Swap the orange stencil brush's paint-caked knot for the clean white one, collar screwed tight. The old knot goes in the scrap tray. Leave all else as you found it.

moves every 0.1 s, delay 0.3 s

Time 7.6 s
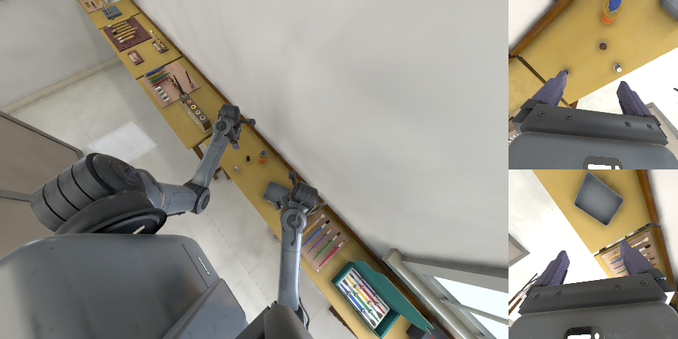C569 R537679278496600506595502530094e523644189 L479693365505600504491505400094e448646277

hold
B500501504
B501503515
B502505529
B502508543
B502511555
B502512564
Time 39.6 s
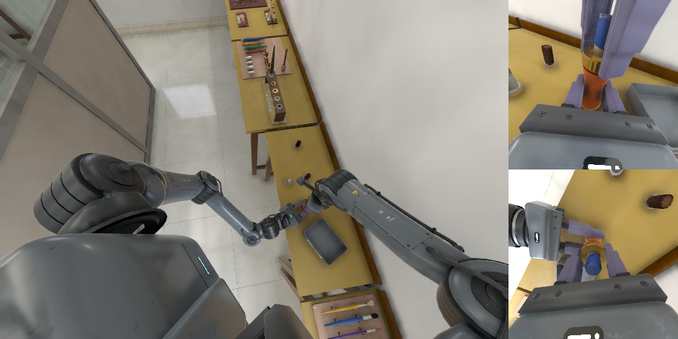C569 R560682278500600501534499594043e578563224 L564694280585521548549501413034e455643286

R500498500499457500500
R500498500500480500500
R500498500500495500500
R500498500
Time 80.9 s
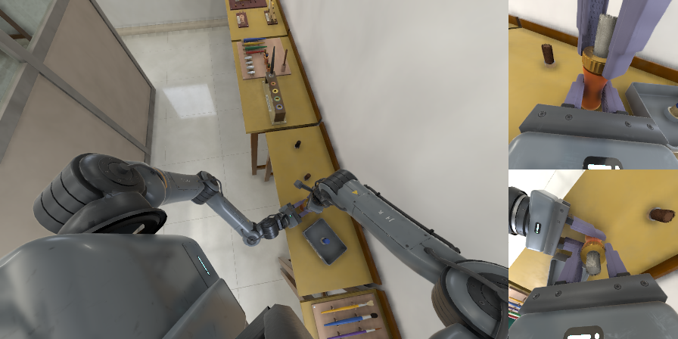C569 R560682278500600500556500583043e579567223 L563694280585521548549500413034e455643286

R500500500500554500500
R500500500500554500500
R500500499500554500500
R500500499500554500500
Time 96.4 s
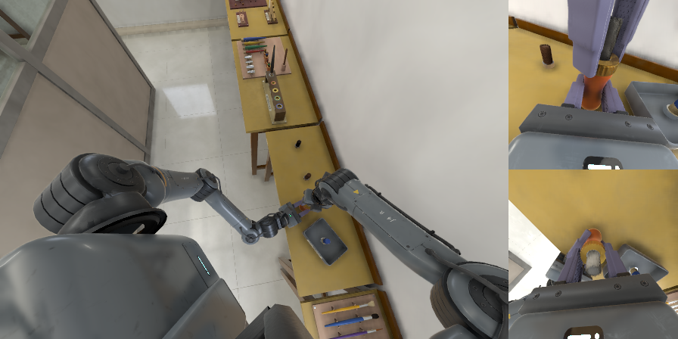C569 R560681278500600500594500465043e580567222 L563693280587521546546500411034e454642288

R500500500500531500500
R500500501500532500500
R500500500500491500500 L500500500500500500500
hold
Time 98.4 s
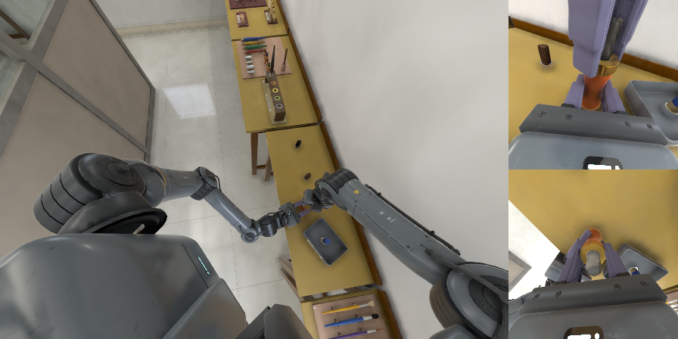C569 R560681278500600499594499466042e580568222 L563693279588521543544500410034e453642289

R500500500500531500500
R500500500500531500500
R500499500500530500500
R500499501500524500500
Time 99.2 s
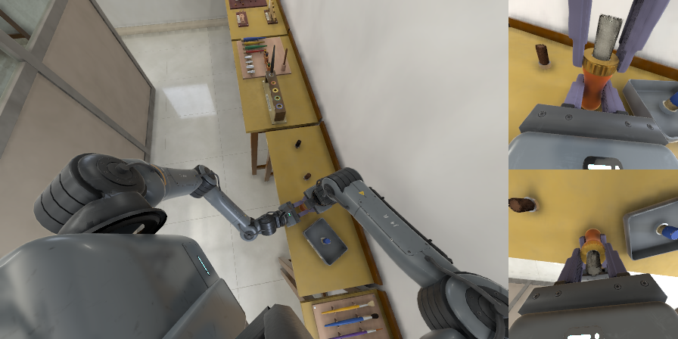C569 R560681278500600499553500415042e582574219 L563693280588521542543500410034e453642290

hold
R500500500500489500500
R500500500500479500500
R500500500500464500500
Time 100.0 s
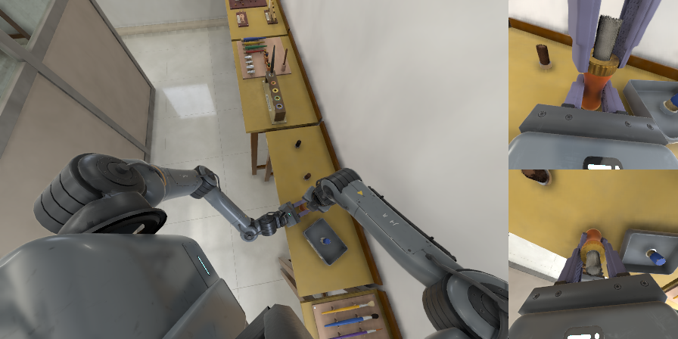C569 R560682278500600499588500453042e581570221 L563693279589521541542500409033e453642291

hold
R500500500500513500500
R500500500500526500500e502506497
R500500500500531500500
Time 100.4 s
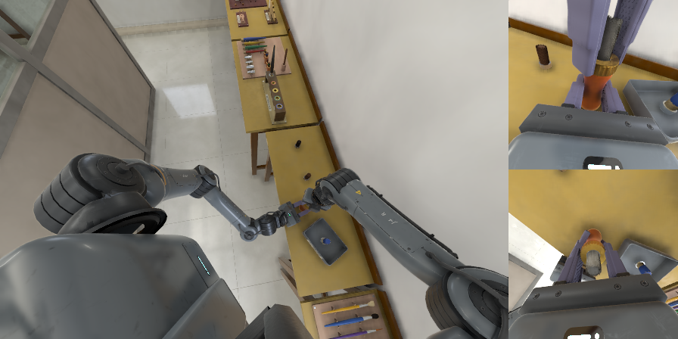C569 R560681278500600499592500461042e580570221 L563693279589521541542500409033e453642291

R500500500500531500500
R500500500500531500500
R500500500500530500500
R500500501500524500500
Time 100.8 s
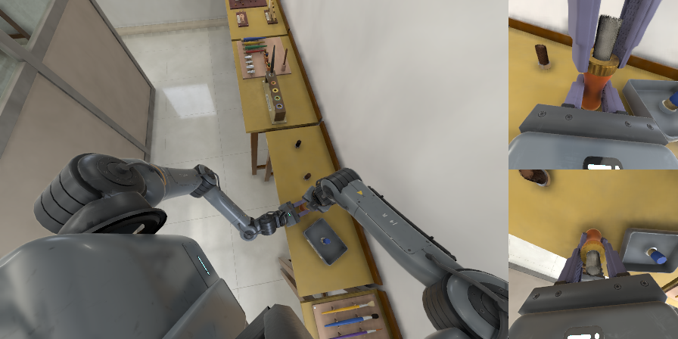C569 R560681277500600499569499428042e582573219 L563693279589521540541500409033e452641292

R500500501500517500500
R500500500500494500500 L500500500500500500500
hold
hold
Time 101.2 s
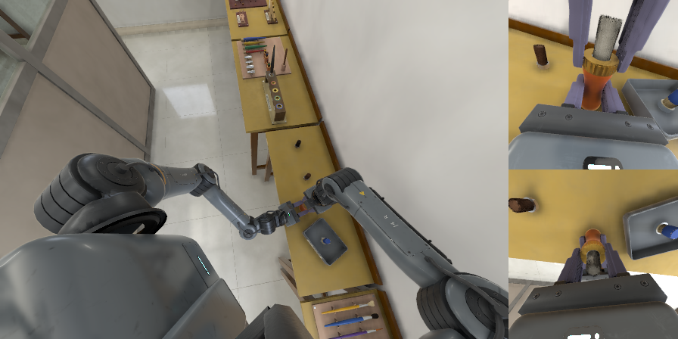C569 R560681277500600499543499410042e582576218 L563693279590521538539499408033e452641292

hold
R500500500500497500500
R500500500500493500500
R500500500500486500500
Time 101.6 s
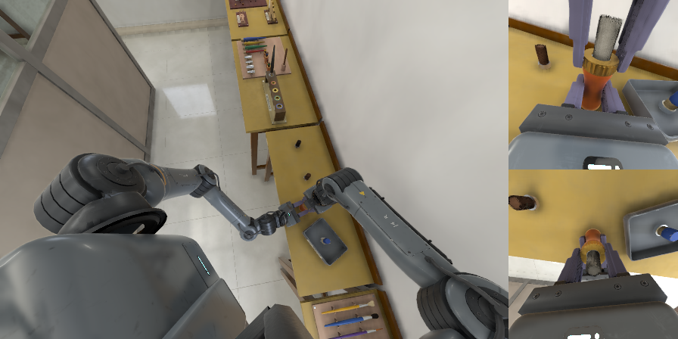C569 R560681277500600499550499413042e582575218 L563693279589521540541500409033e452641291

R500500499500471500500
R500500499500455500500
R500500500500458500500
R500500500500479500500
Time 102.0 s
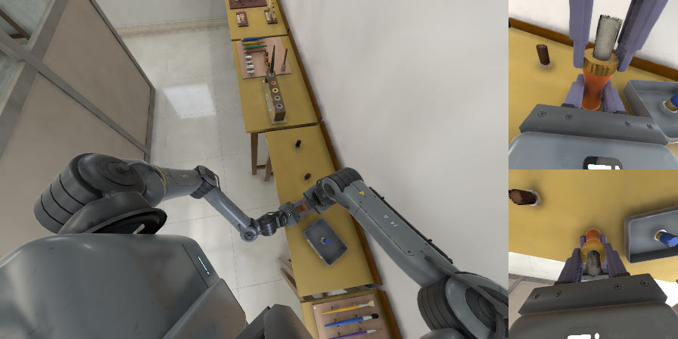C569 R560681277500600499566499424042e582574219 L563693279589521542543500410033e453642290

hold
hold
R500500500500513500500
R500500500500526500500e501506499
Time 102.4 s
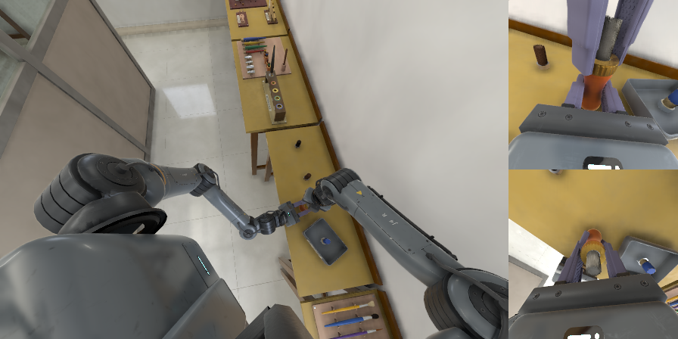C569 R560681277500600499589500455042e581571220 L563693279590521539539500408033e452641292

R500500500500531500500
R500500500500530500500
R500500500500523500500
R500500500500516500500
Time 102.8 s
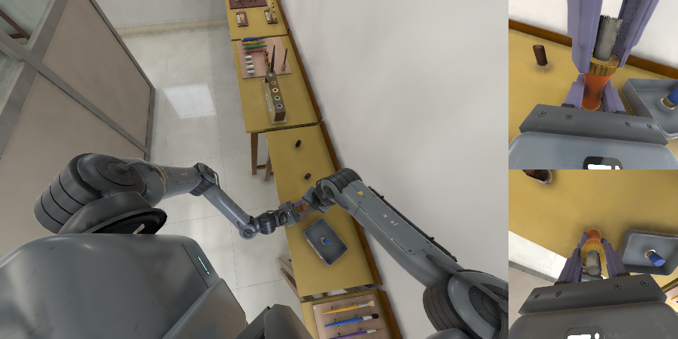C569 R560681277500600499572499431042e582573219 L563693279590521538538500408033e452641293

R500500500500497500500 L500500500500500500500
hold
hold
hold
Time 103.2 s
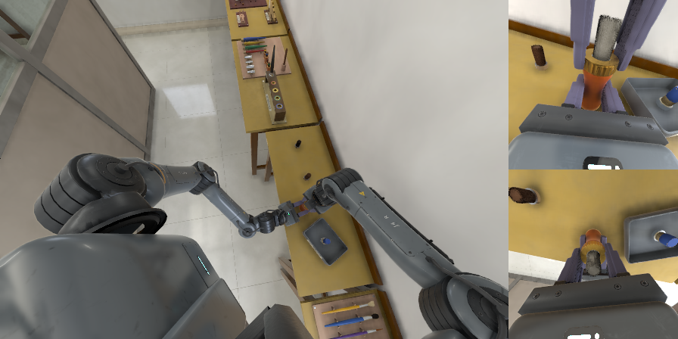C569 R560681278500600499558500419042e582574218 L563693279590521537538500408033e452641293

hold
R500500500500506500500
R500501500500514500500 L500501500
R500501501500519500500
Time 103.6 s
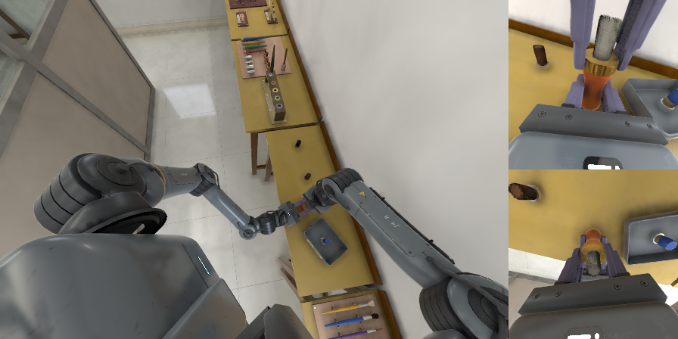C569 R560681277500600499560499420042e582574218 L563693279590521538539500408033e452641293

R500501501500520500500
R500501500500514500500
hold
hold
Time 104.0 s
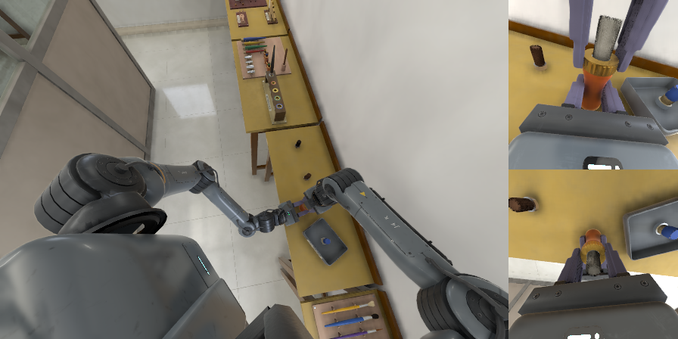C569 R560681277500600499542499409042e582576218 L563693278592521535535500406033e451640295

R500501500500508500500
R500501500500513500500
R500501500500515500500
R500501500500515500500
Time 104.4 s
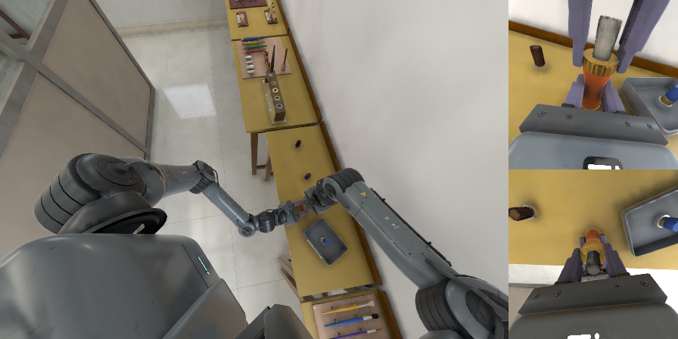C569 R560681277500600499535499406042e583577217 L563693278592520535536500407033e451640295

R500501501500511500500
hold
hold
R500501500500507500500
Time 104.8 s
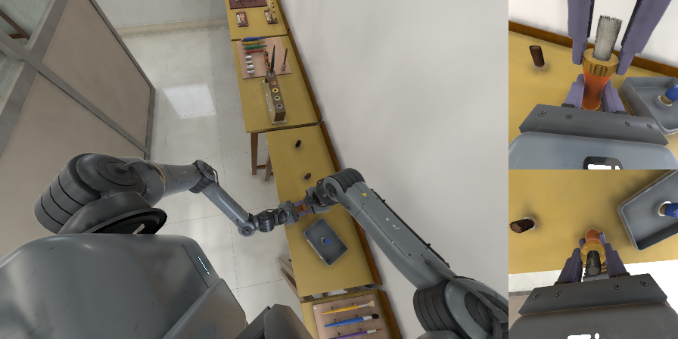C569 R560681277500600499521499402042e583579217 L563693278592520534535500406033e451640295

R500501500500512500500
R500501500500514500500
R500501500500514500500
R500501501500514501500
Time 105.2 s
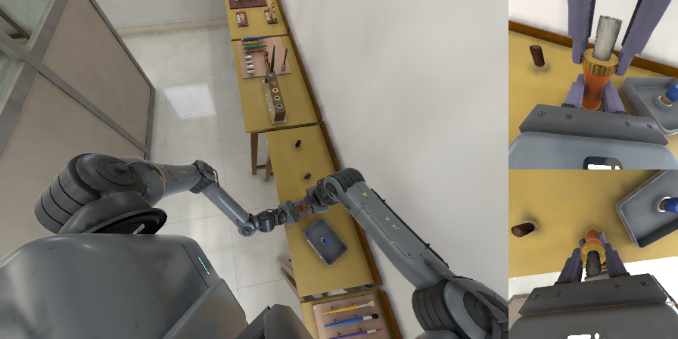C569 R560681277500600499514499401042e583579216 L563693278592520534534500406033e451640295

R500501501500514501500
R500501501500511500500
hold
R500500500500500500500 L500500500500500500500
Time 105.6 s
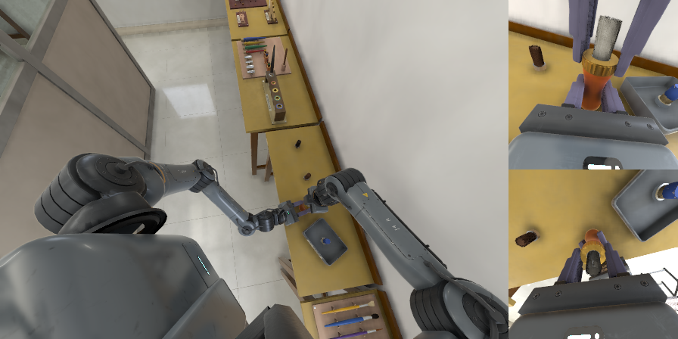C569 R560681277499600499499499400042e583581216 L563693278592521533534500406033e451640296

hold
hold
hold
hold
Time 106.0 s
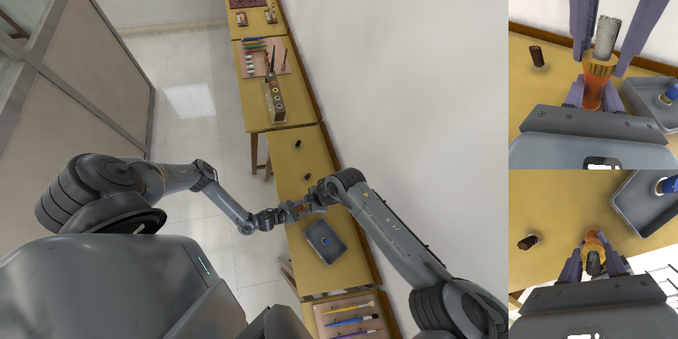C569 R560681277499600499498499400042e583581216 L563693279592521533534500406033e451640296

R500500500500499500528
hold
hold
hold
hold
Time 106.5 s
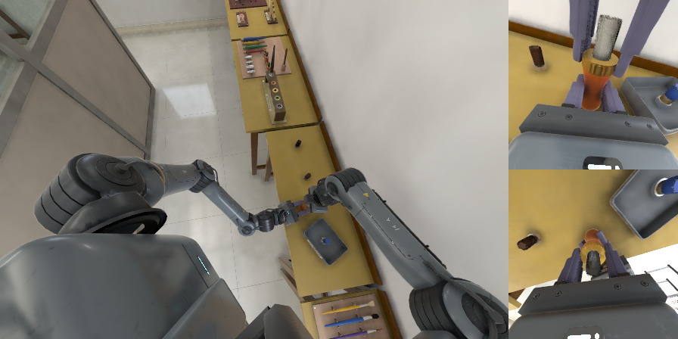C569 R560681277499600499498499400042e583581216 L563693278592521534534500406033e451640295

hold
R500499500
R500493500500499500500
R500485500500496500500
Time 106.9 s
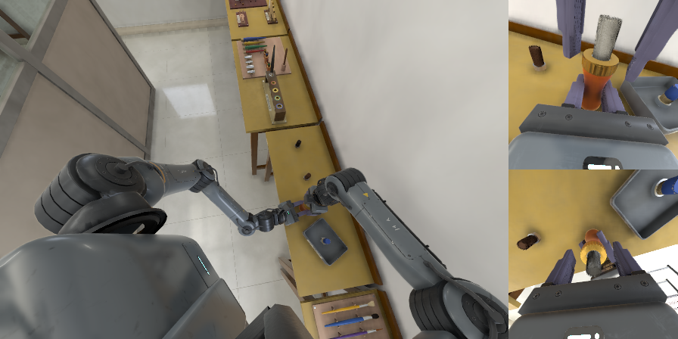C569 R560681277499600499499499400070e583581216 L563693278592520533534500406033e451640296

R500474500500493500500
R500465500500491500500e506472498
R501463498501488499500e507465496
R502465494503487498500e510468489
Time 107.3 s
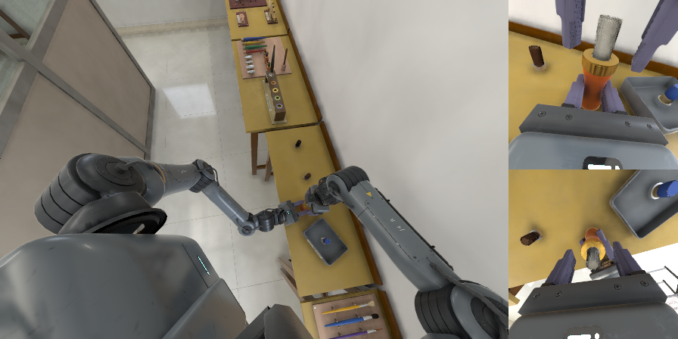C569 R560675277499600499504499400070e584577215 L563693278592520533534500406033e451640296

R503473486506486496500e515476479
R504481479509485493500
R505487475511485491500
R505490474511485491500
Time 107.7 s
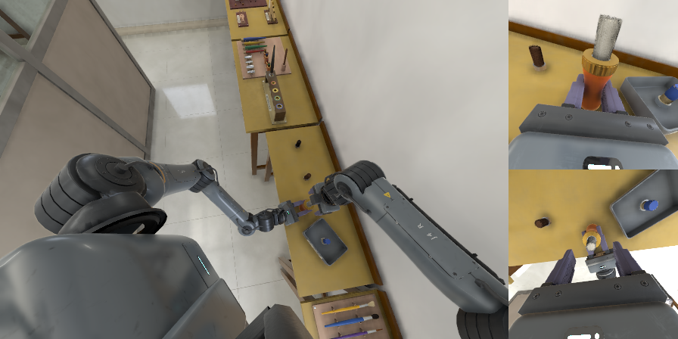C569 R561660274503600505524504403070e589563210 L563693278592521533534500406033e451640296

R505491476510486491500
R504492477509487490500
R503493482507490492500e509503475
R502496487505494495500e506504480
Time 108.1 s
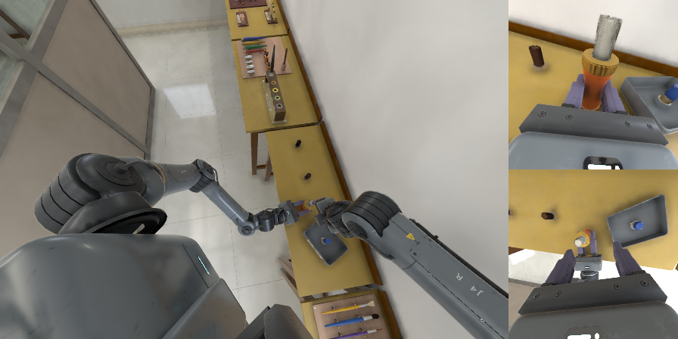C569 R563655263514596523546514412070e596559195 L563693278592520533534500406033e451640296

R502498494502497497500
hold
hold
R500501500500500500500
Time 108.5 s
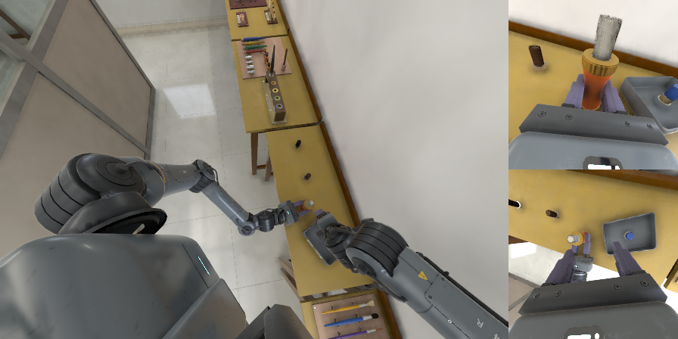C569 R564653257519593532556516419070e599559187 L563693278592520533534500406033e451640296

hold
L500499500
L502495502
L506490506500498500500
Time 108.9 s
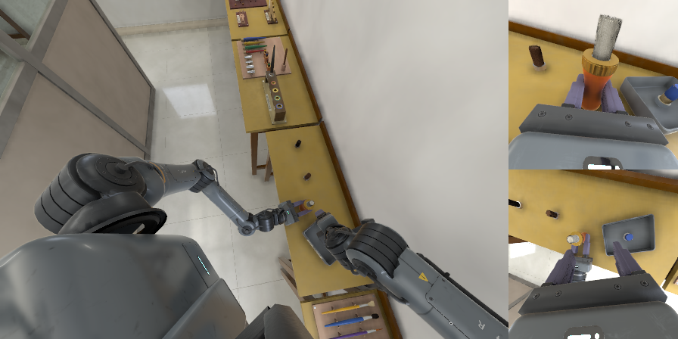C569 R564653257519593532557516419070e599559187 L563693278592520533534500406033e451640296

L513491513500496501500
L521495520500494501500
L525498524500492501500
L526499526500492500500
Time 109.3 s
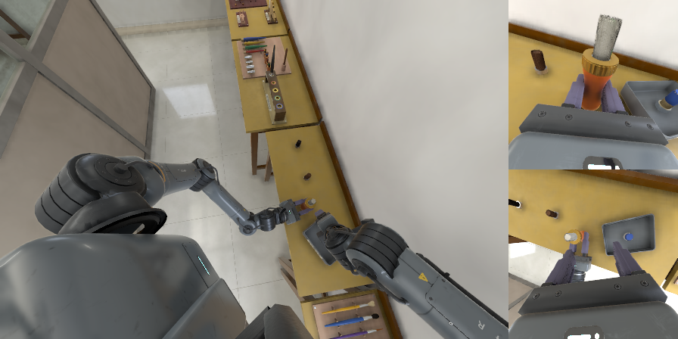C569 R564653257519593532557516419070e599559187 L566690281591521536537500407033e453639296

L526500526500492500500
L527500527500492500500
L526500526500492500500
L524500524500492500500
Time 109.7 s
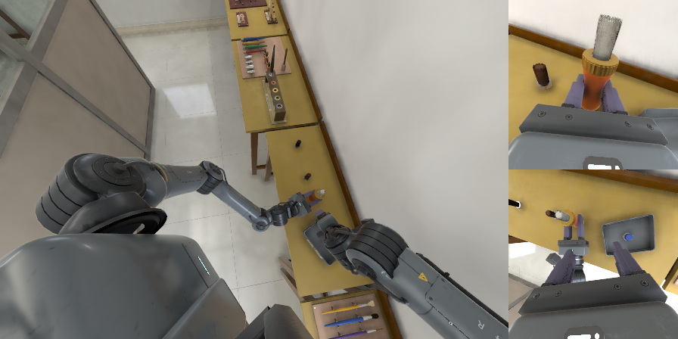C569 R564653257519593532557516419070e599559187 L577690292586522546547500412033e461639293

L518503518500494500500
L511507511500496500500
L505507505
L502505501
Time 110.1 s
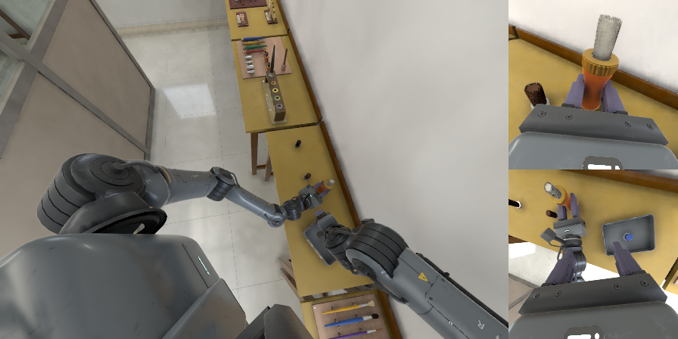C569 R564653257520593532557516419070e599559187 L588691303580521556557500418033e472638286

L500503501
hold
hold
L500501500500500500531
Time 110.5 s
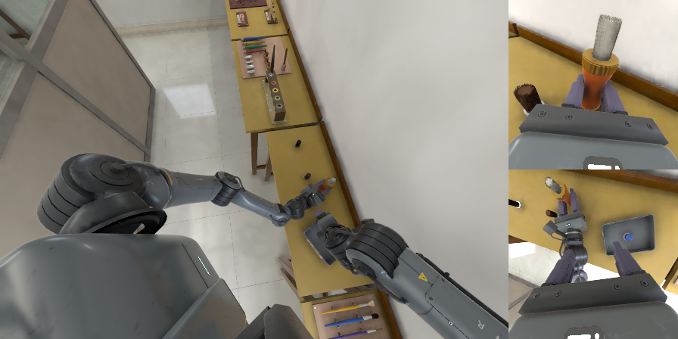C569 R564653257519593532557516419070e599559187 L589693304579521557558500419033e474637283

hold
hold
hold
hold
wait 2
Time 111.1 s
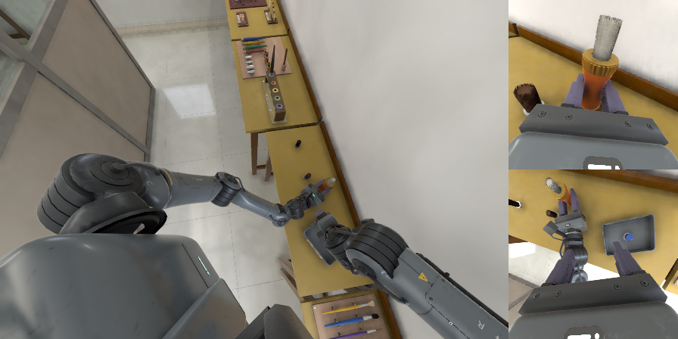C569 R564653257519593532557516419070e599559187 L589693304579521557558500419049e474637283

hold
L497499498
L492499494
L485498489
L477497484
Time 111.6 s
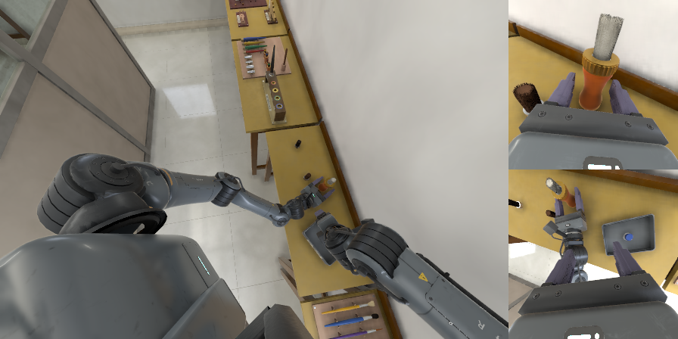C569 R564653257519593532557516419070e599559187 L589693304580521557558500419064e474637283

L472494480
L471490480
L472486480e482503509
L474484481
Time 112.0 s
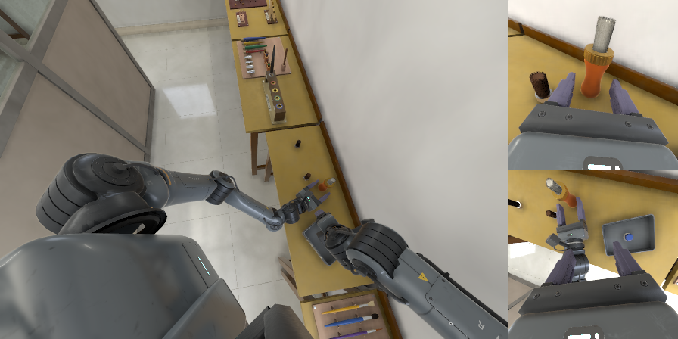C569 R564653257519593532557516419070e599559187 L580691297579522557558500419064e466640286

L479485485
L485489489
L491493493
L496497497
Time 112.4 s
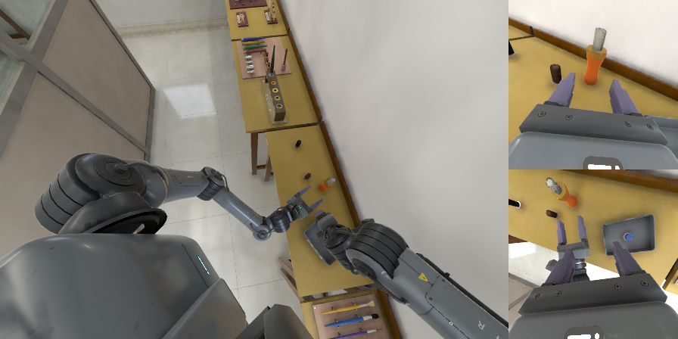C569 R564653257519593532557516419070e599559187 L568685289580522557558500419064e458641289

hold
hold
hold
hold
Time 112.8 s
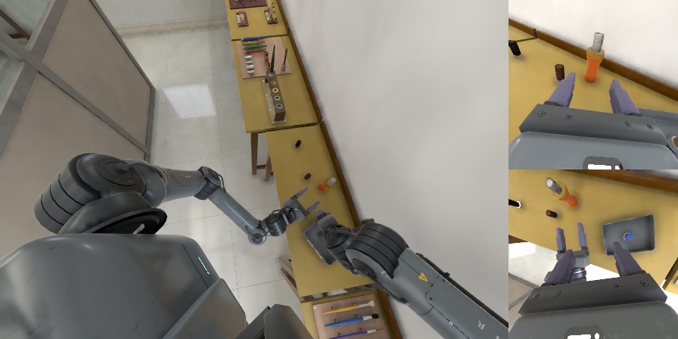C569 R564653257519593532557516419070e599559187 L566683287579521557558500419064e457641289

hold
hold
hold
hold
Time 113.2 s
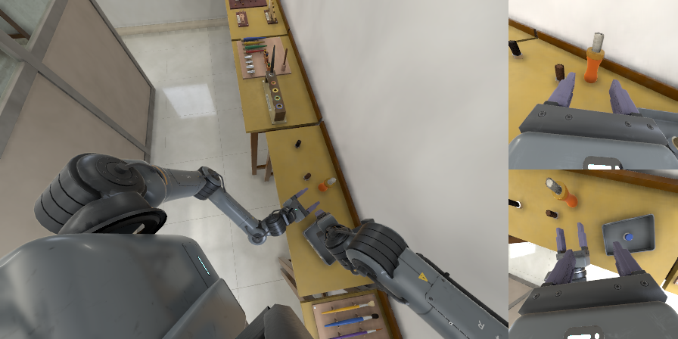C569 R564653257519593532557516419070e599559187 L566683287579521557558500419064e457641289

hold
hold
hold
hold
